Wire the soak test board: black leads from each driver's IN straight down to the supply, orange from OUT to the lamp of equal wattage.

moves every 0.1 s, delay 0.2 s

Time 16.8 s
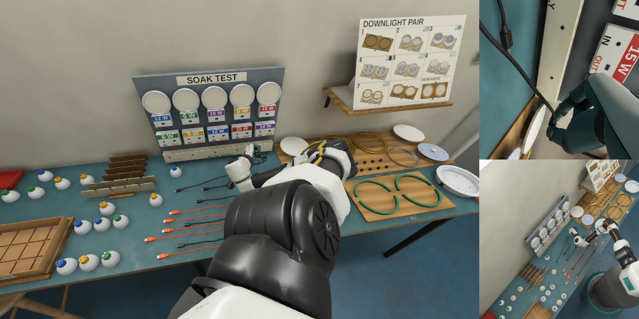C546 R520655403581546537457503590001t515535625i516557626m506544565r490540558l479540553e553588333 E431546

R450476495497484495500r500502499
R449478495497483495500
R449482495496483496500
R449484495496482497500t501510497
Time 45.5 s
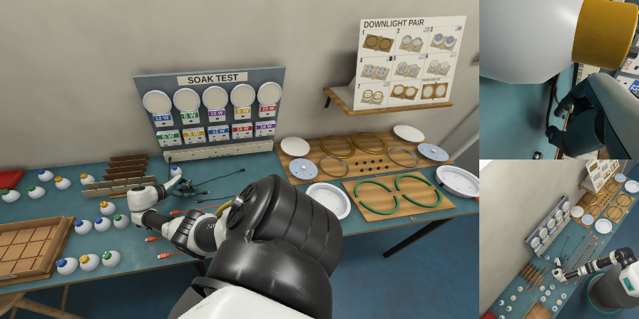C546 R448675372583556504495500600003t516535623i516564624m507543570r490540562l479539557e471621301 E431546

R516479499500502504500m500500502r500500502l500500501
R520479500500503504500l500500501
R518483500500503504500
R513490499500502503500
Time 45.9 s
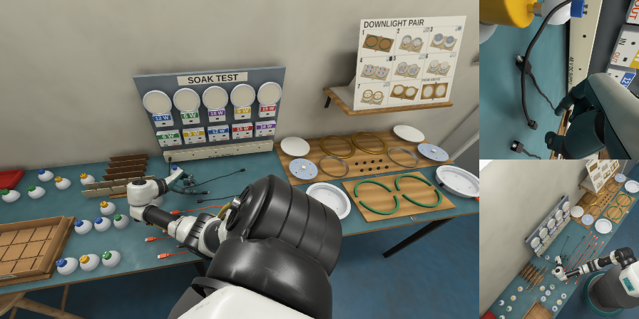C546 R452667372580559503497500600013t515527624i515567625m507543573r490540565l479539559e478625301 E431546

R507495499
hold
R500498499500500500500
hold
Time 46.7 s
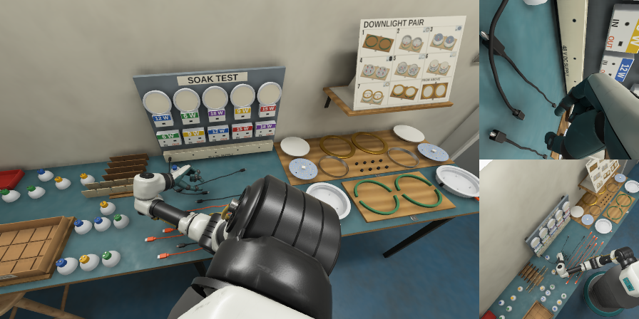C546 R457663372578563500499500600013t515527624i515567626m507543574r490540566l479539559e485627302 E431546

R501520497500489500500t500503500i500496499r500500499l501500500
R502523498500491500500t500499500i499501500r500500501
R501522498501493500500t500499500
R500517499t500499500
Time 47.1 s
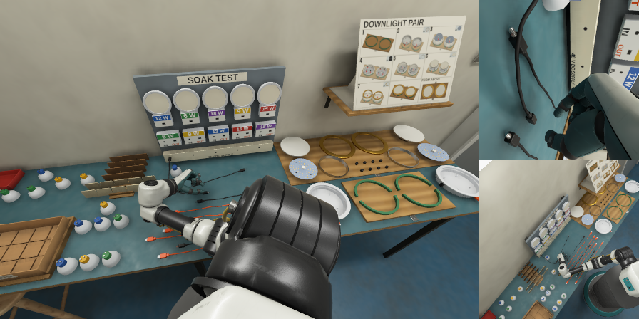C546 R457670372577563509488500599009t515529624i515564625m506543574r490540566l479539560e489629299 E431546

R500512499
R500505499
hold
hold
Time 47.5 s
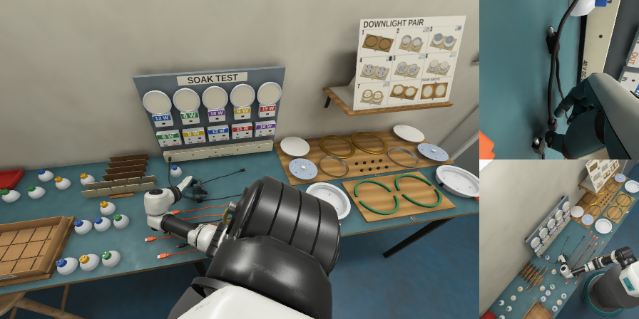C546 R457678372577563515481500598010t514529624i515565625m506543574r490540566l479539559e490630297 E431546

R500501499
Rt502500500
Rt501505500i500496500
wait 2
Rt501504500i501494500
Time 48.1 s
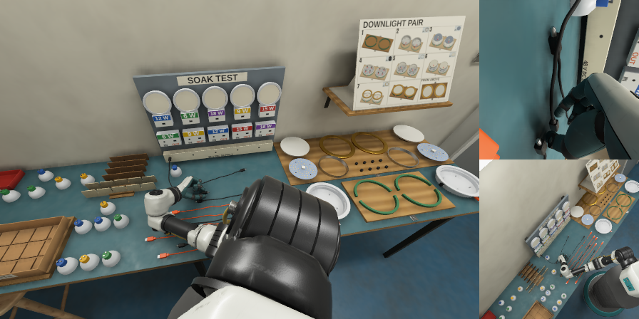C546 R457678372577563515481499598010t514529624i515565625m506543574r490540566l479539559e490630298 E431546

Rt501504500
Rt501504500i501493500
Rt500504500i501492499
Rt500504500i501491499
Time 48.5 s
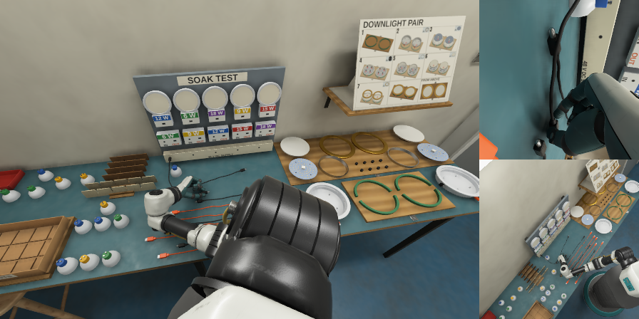C546 R457678372576563515481499598003t514534624i515563626m506543574r490540566l479539559e490630298 E431546

Rt500504500i501490499
Rt500501499i501491498
Rt501507497i502487495m500500499r500500498l500500499
Rt502514495i503482493m501500497r500500497l500500497
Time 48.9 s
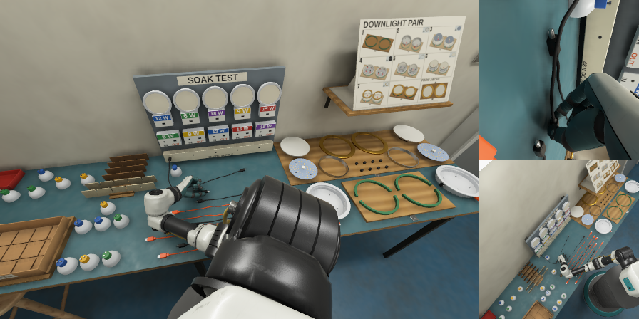C546 R457678372576563516481499598000t515538625i515560627m506543574r490540566l479539559e490630298 E431546

R502500497t502517493i504479491
R501490498498499500500t502516494m500500497r500500497l500500497
R499478500499497500500m500500497r500500497
R494467503500492500500t501514495i502484494m500500497r500500497l501501498
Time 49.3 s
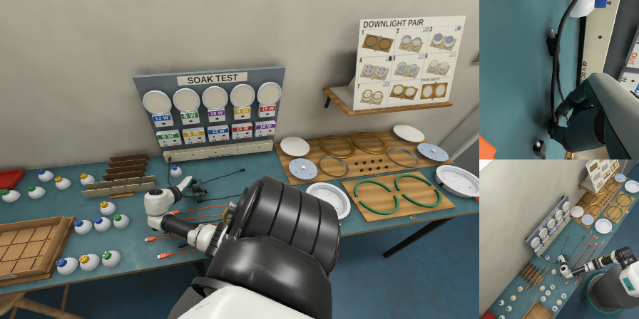C546 R457678372576563515481499598000t515539624i516558626m507543571r490540564l479539557e490630298 E431546

R490465505499487500500t501509497i501489496m500500497r500500497l501501498
R487468507499483500500t501507498i501491497m500500497r500500497l500501498
R486473507499481500500t501508497m500500497l500500498
R486476507499481500500m500500497r499501498l500501498
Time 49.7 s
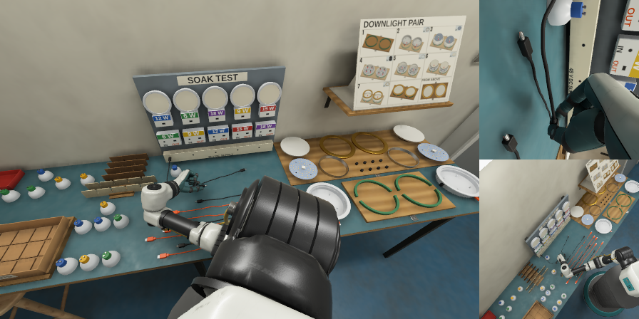C546 R455667374574563523470500595000t515538624i516557626m506543568r491540560l479540554e494631298 E431546

R486478507500481500500m500501498
R485481508500481500500
R484483508499481500500m500501499r500502499
R484484508499481500500
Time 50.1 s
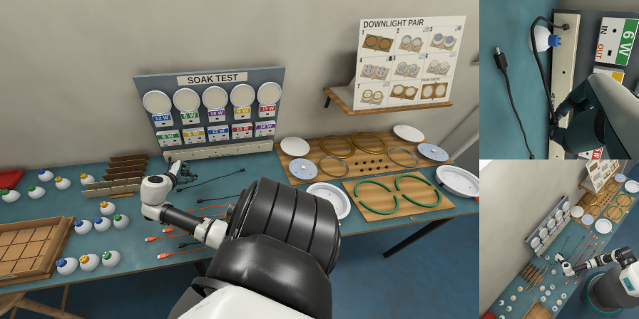C546 R448657378565563542445501583000t515537624i516557626m507544564r490541558l479541552e499631299 E431546

R483485508500480500500t502510497
R483486508500480501500t502512497i502489497r500501499
R483487508500481501500t501510497i501490497l500500499
R483488509500481500500t502511497i502488496m500500499
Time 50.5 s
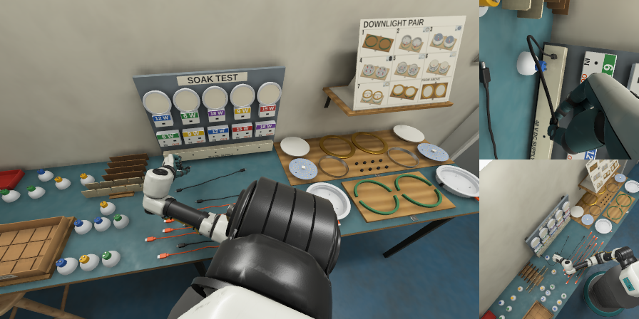C546 R441650382551564558424503565000t515537624i516557626m507545564r490542557l479541552e503630302 E431546

R483489510500481500500t502512496i502486495
R482491511500481500500t502514495i503484494
R482492511500481501500t502516494i503483494
R482492511500481501500t502518493i503482493l500501500
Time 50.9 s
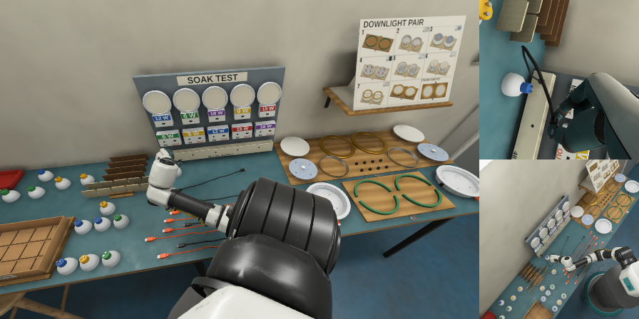C546 R433646387533564570409503541000t515538624i516557626m507545563r490543556l478541551e507628308 E431546

R482492512500480501500
R482493515501480501500
R483495517501481501500t502517494
R484497519501483501500
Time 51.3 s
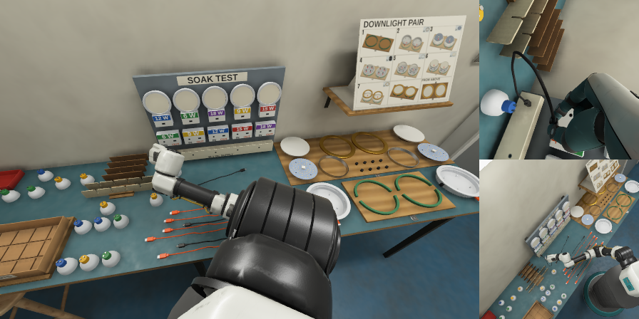C546 R424643393512564576401502514000t515538624i517557626m507545563r490543556l478542551e510624316 E431546

R487497520501486502500
R491497519501490502500
R496498516501494501500
R498498509t502512496i501487495
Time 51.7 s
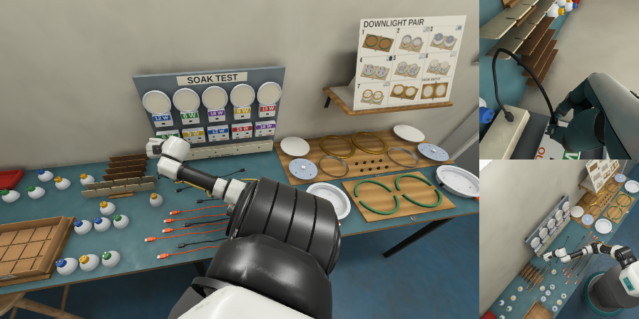C546 R417642401492563577401501489000t515538624i517557626m507545563r490543556l478542551e510619324 E431546

Rt502508498i501491497
Rt502508497i501491497
hold
Rt501509497m500500501
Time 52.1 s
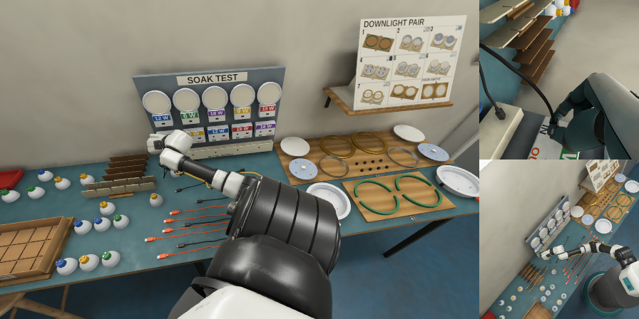C546 R415642406487562577401500484000t515538624i516558626m507545563r490543556l478542551e509616326 E431546

hold
hold
hold
hold
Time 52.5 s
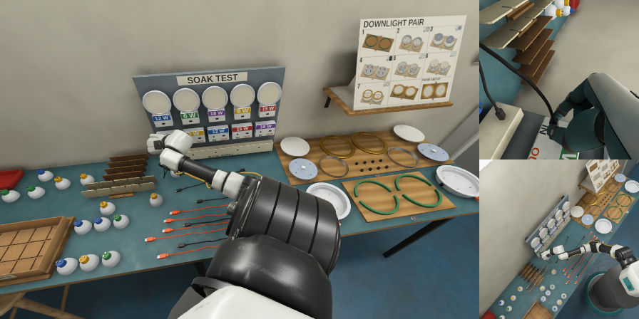C546 R415642406487562577401500484000t516537624i516558626m507545563r490543556l478542551e509616326 E431546

R499498501t501510497
R499497504499500500500i501490497m500500499
R499497504
R499498504
R499499504
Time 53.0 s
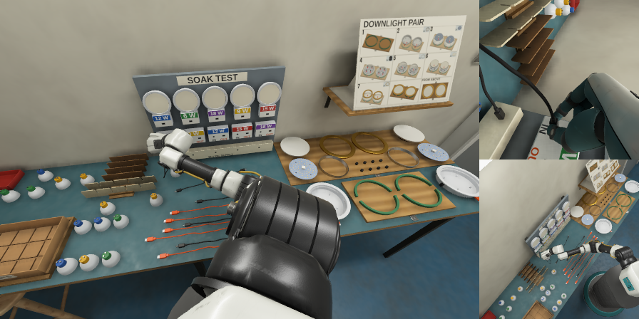C546 R415642407487563577401500484000t515538624i516558626m507545563r490543556l478542551e508616327 E431546

R499498506
hold
Rt501512496i502488496
Rt500510497i502490497
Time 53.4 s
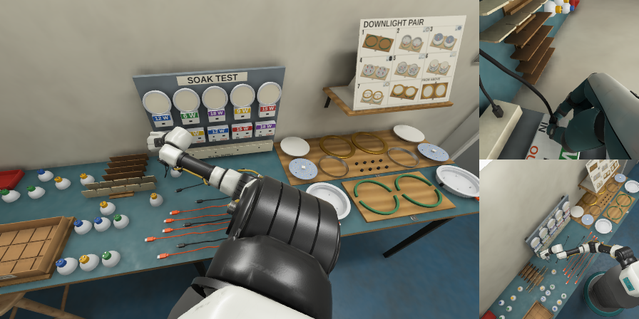C546 R415642409487563577401500484000t516538624i516558626m507545563r490543556l478542551e506615328 E431546

Rt500512496i502488496
Rt501516494i503483494
R501498501t501524490i504476489m500500501
R502497501t502529486i505470485
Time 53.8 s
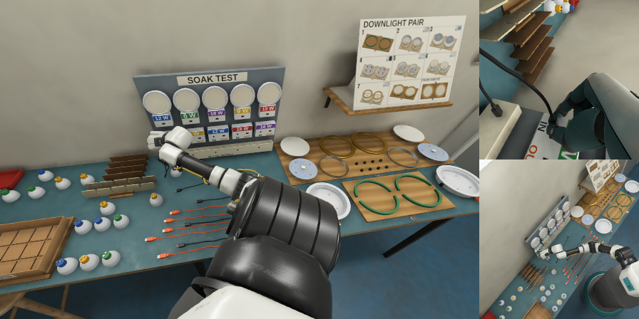C546 R415642409487563577401500484000t517538624i516558626m507545563r490543556l478542551e506615328 E431546

R502497503t503531484i506468483
R502498505m500500499
R501498507
R501498509t503529485
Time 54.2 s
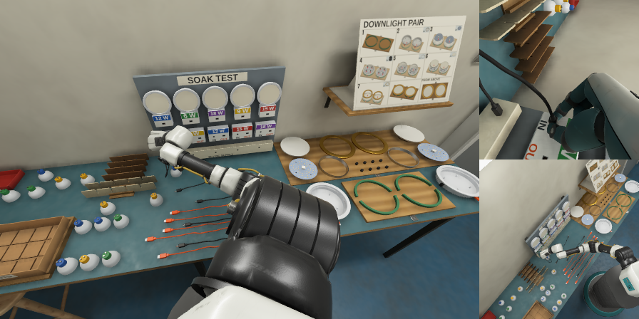C546 R415642410487563576401499483000t516539624i516557626m507545564r490543556l478542551e507615329 E431546

hold
hold
Rt501528486i507466483
hold
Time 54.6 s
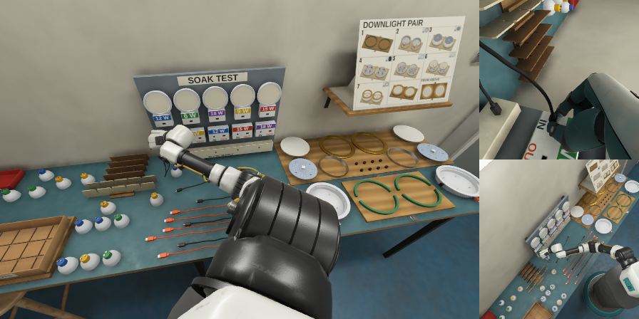C546 R415642411486563576401499483000t518540623i516558626m507545563r490543556l478542551e506614330 E431546

hold
R502498505
R503498504
R502498506
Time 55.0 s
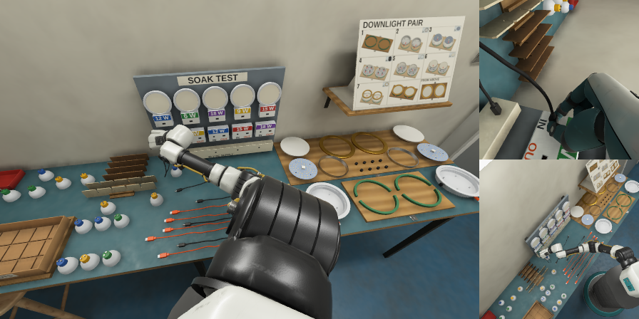C546 R415642411486563576401499483000t518541623i516558626m507545563r490543556l478542551e506614330 E431546

R502498509
R502498510t500528486i507465481
R502498510t501528486
hold
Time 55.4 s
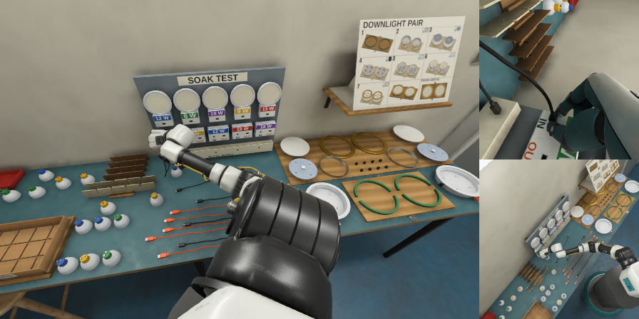C546 R415642412486563576401499483000t518541623i516559627m507545563r490543556l478542551e506614330 E431546

hold
R502499506
hold
Rt501521491i505473488
R501499504t500507497i501490497
R501499502500500500500t500499500i500501500
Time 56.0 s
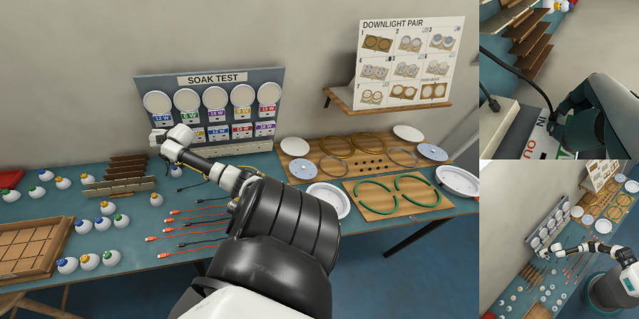C546 R415642413486563576401499483000t518541623i516559626m507545563r490543556l478542551e506614331 E431546

R500499501t500497500i500503500
R500499500t500495500i500505500
R500499499t498488501i499510499m500499505r500498503l500498503
R500498498i499510499m500499504r500498506l500499503
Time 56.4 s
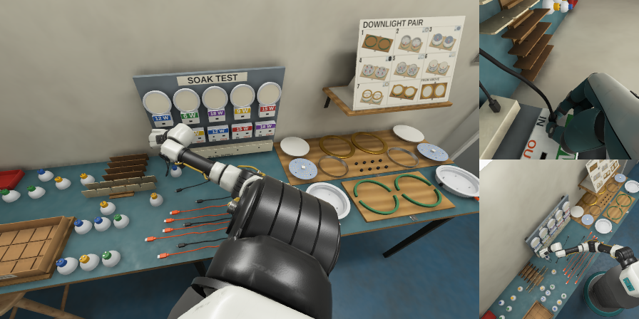C546 R415642412485564576402498482000t518538623i516560627m507545563r490543556l478542551e506613330 E431546

R500495495t498493501i499508499m500499508r500498506l501498506
R501493493t498498500i499504499r500500502l500499504
R502491490i500498500m500500506r500500502l500500503
R503489486i500496500m500500502r500500502l500500502
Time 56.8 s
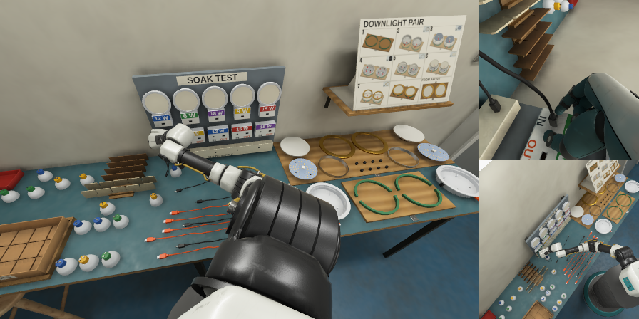C546 R415641411486563576401499483014t517527624i515570625m507543568r490541561l478540554e506614329 E431546

R503485482498501501500m499500502
R504484480496502502500i500498500r500500502
R506485478492504504500r500500502l501500501
R509488479488506506500
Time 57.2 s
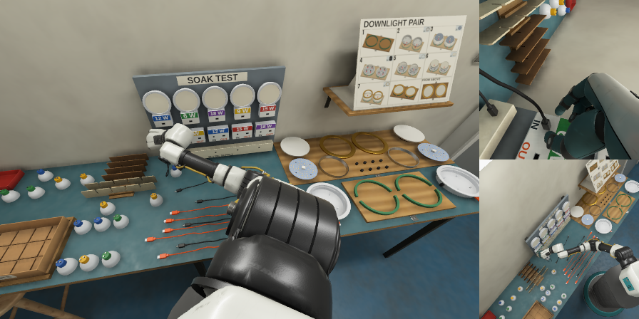C546 R416637406486564576401498483013t515527624i515568625m507543573r490541564l478540558e510614329 E431546

R510492482486508507500
R510497486485509507500l500499501
R510500490485510508500
R509502492486510508500
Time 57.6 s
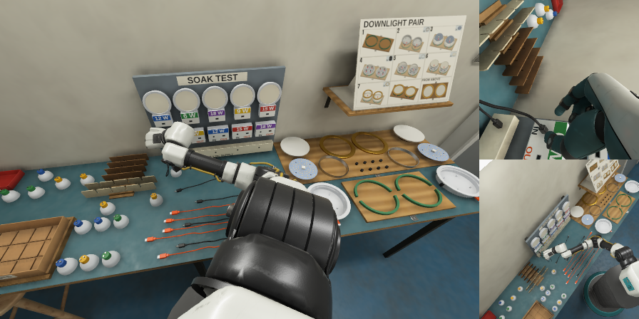C546 R419633398487574566401489493013t515527624i515568625m506543573r490541565l479540559e519611332 E431546

R509504493486509507500
R509505494485509507500
R510505495485510507500
R510506496486510507500
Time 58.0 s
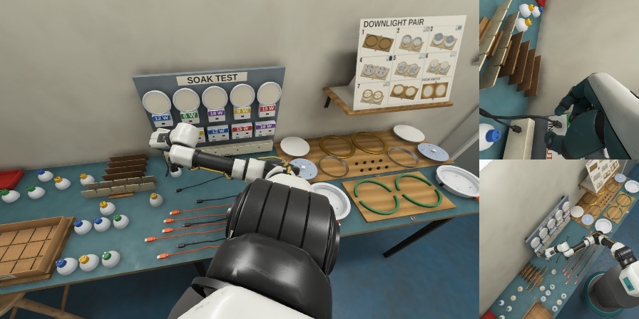C546 R423635394486585551403478510013t515527624i515568625m506543573r490541566l479539560e525606334 E431546

R510507496486510507500
R509508496485510507500
R509508497485510507500
R509509497485510507500
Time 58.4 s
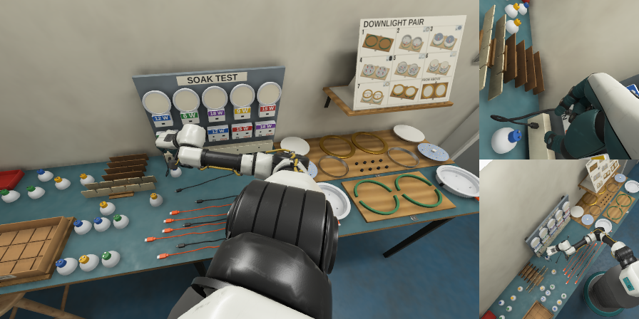C546 R427639392483592534409472529013t515527624i515568625m506543573r490541566l479539560e532601336 E431546

R510509497486510507500
R510510496486510507500
R509510496486510507500
R509510496485510507500
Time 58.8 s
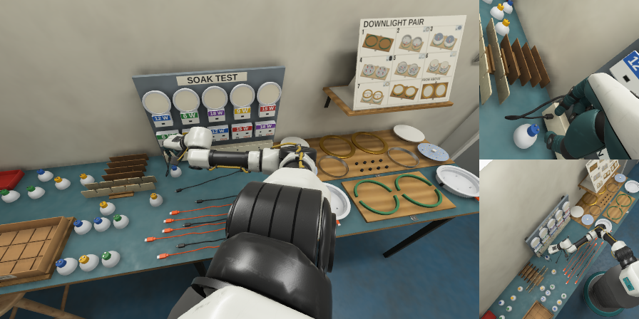C546 R431643390476596517417471548013t515527624i515568625m506543573r490541566l479539560e536596338 E431546

R509510497485510506500
R509511497486510506500
R509512496486510507500
R509512494486510507500
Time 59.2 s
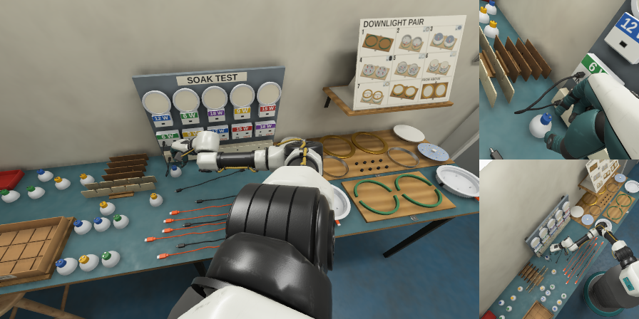C546 R435648388468595500428476565013t515527624i515568625m506543573r490541566l479539560e540593338 E431546

R509513494486511507500
R508514493486511507500
R507516492486510507500
R505518491486510508500
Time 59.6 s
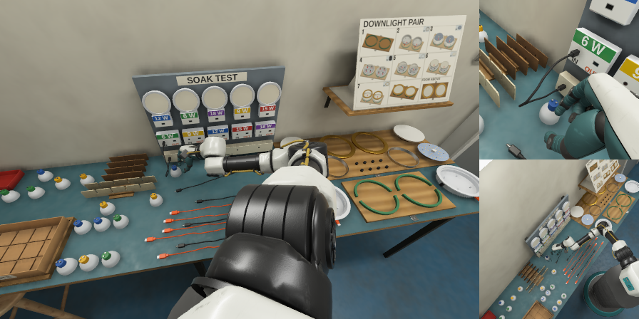C546 R438654386457589487442484580013t515527624i515568625m506543573r490541566l479539560e542593337 E431546

R503521489488510507500
R500521488491509506500
R496519488494506504500
R494516489496504502500
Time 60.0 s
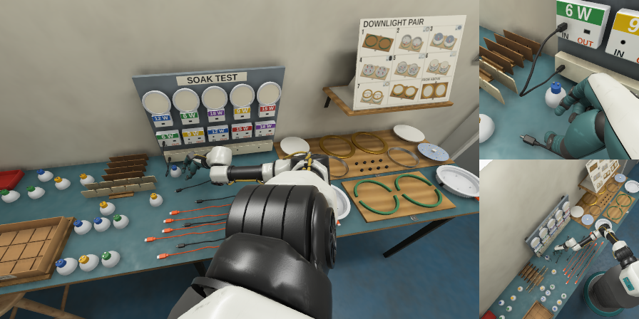C546 R440662382445580477456496589013t515527624i515568625m506543573r490541566l479539560e543600331 E431546

R495508494
hold
hold
hold
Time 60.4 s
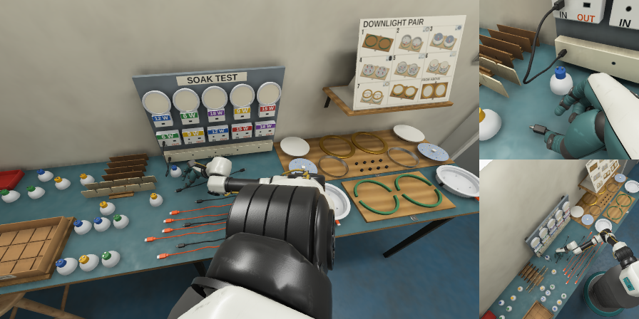C546 R438669379440576475462500592013t515527624i515568625m506543573r490541566l479539560e541609325 E431546

hold
R496506497
R491513495t500507499i501493499r500500499l500500499
R487517494t499500500i500499500r500500501
R487517494t501511497i501490497m500501499r500500499
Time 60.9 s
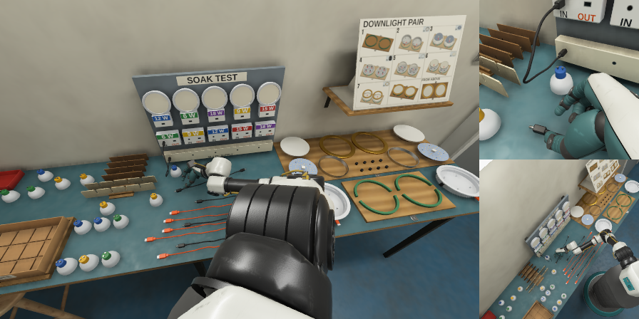C546 R438670378440577476462500592013t515527624i515568625m506543573r490541566l479539560e540610324 E431546

R489514495t500497501i499502501m500501501r500500501
R492509496m500500501l501500501
R496504498
R500503498t499495501
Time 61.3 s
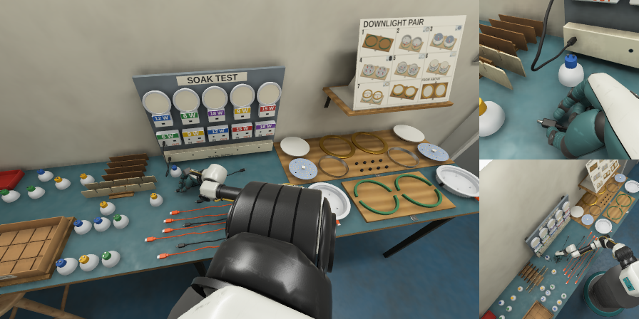C546 R433677376440576475462500592003t516534623i516561624m506544573r490540565l478539559e533618318 E431546

Rt498495501i499503501
Ri499504500
Rt498503500i500497500
Rt498504500i500496500
hold
Rt498505500i500495500
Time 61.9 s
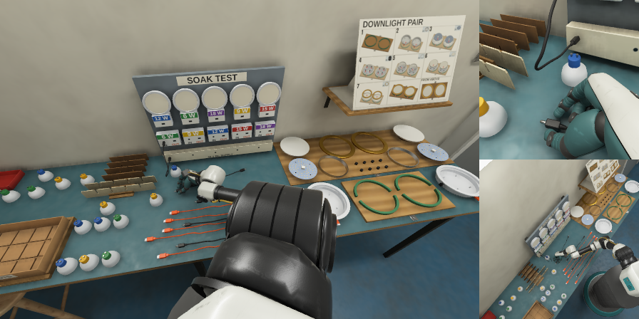C546 R432677377440576476462499592009t517530624i516564625m506543574r490540566l479539560e531619318 E431546

Rt498505500i500494500
Rt498505500i500494500
Rt498506500i500493500
Rt499504499i501495499
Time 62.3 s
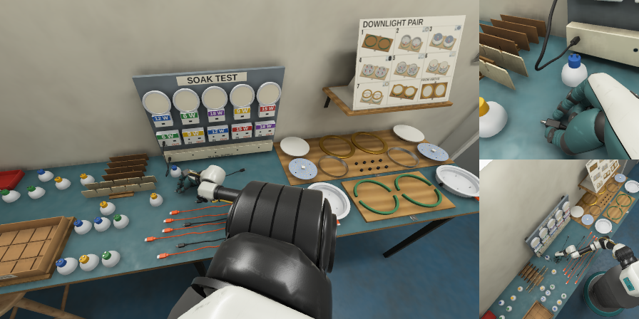C546 R432677377440576476462499592003t517534625i516560626m506543574r490540566l479539560e531619318 E431546

R501504498499500499500t499508497i501491496m500500499r500500498l500501498
Rt500513495i503486494m500500497r500500497l500500497
R501502499t500514495i503485494
R500491500i502486495m500500497r500500497l501500497
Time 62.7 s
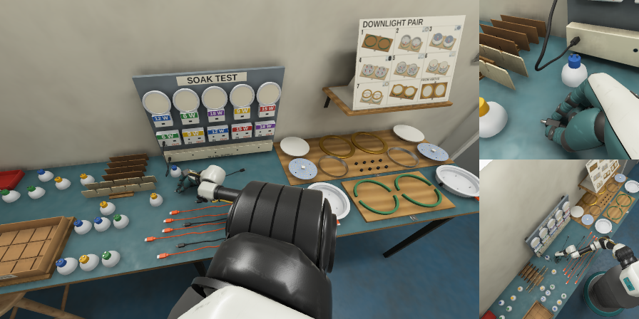C546 R431677377440576476461499592001t517535625i516558627m506543574r490541566l479539559e531619318 E431546

R499478501499502499500m500500497r500500497
R499466506499507498500t500512496i501488496m500500497l501501498
R500463509498513496500t500508498i501492498m500500497r500500497l500500498
R501465510498516496500t500507498m500500497l500500498
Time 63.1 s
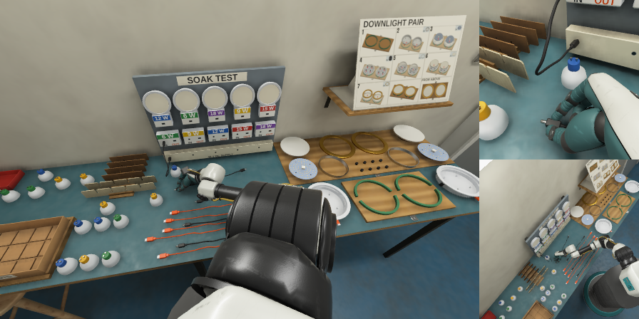C546 R432674377440576475462500593000t516536625i516558626m506543570r490540562l479539556e533617319 E431546

R503471510498518496500t500508498i501490497m500500497r500501497l500501498
R505475510499519497500t501510497i502489496m500500497
R506477510500519497500t501512496i502488496r499501498l500501499
R508480509500519498500t501514495i502487495m500501498r499501498l500501499
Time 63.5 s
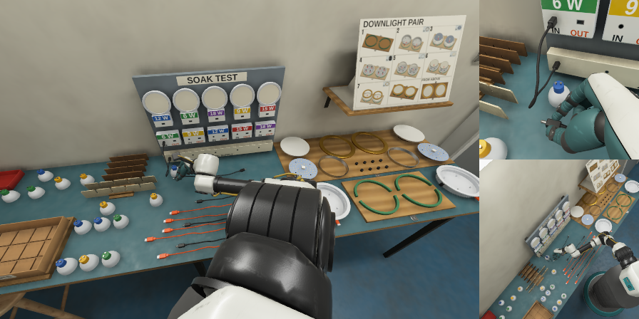C546 R433660381441579486484505599000t516535625i516558626m506544566r491541559l479540553e536612324 E431546

R509482509500519498500t501515495i502486495
R511484509501519498500t501512496i502488496m500501498r500501499l500501499
R513485510501519498500t501513496i502486495r500501499
R515488511501519499500t501514496
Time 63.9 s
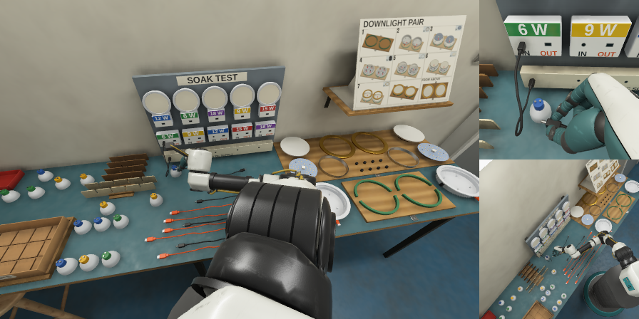C546 R436652387442581503512505599000t516536625i516558626m506545564r490542557l479541552e535611326 E431546

R516490511501519499500t501514495
R517493511501519498500
R517496512501519498500t501510497i502490497
R518499512501519499500t501506498i501493498m500500501
